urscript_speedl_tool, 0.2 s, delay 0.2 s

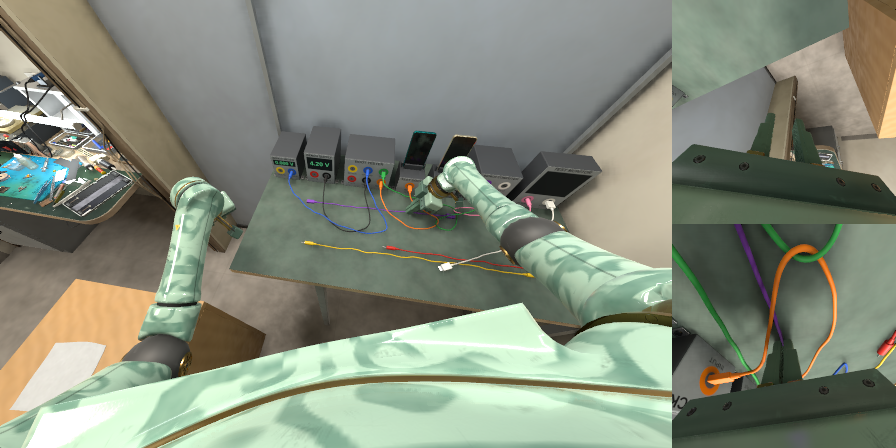R 261 634 476, -40 91 7, -14 1 -99, 2. L -343 529 365, -32 87 38, -75 1 -66, 26. Base. Head -11 57. Camera 654, 0 84 55, 100 0 0

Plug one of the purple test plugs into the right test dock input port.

speedl(in_tool([0.143, 0.080, -0.069, 0.07, -0.01, 0.20]), a=5) # right
rq_move(254) # right
speedl(in_tool([0.000, 0.000, 0.000, 0.00, 0.00, 0.00]), a=5) # left
rq_move(195) # left
set_base([-0.001, 0.001, 0.00])
set_head([0.00, 0.00])
